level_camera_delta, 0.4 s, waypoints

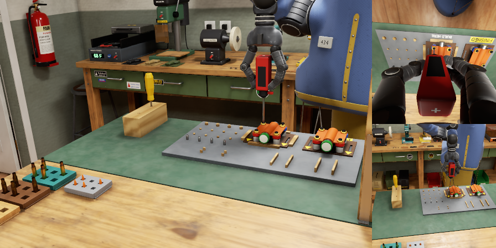R 227 328 1261, -4 99 -12, 89 -2 -46, 36, tips 0 -28 176, 15 30 178, -15 30 178. Camera 515, -2 34 94, 100 6 0

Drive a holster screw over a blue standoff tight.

R500504500500500500485t500521492i500482495m500483495
